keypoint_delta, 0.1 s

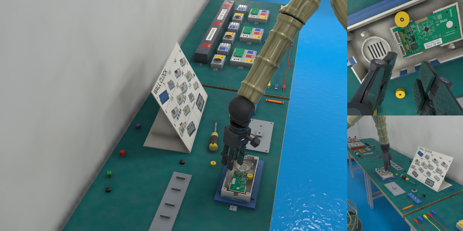R 215 1030 1166, -4 100 3, -80 -1 -59, 36. Base. Camera 1105, 0 58 81, 100 0 0

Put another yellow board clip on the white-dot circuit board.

R467502534521500452502500493 B500500500
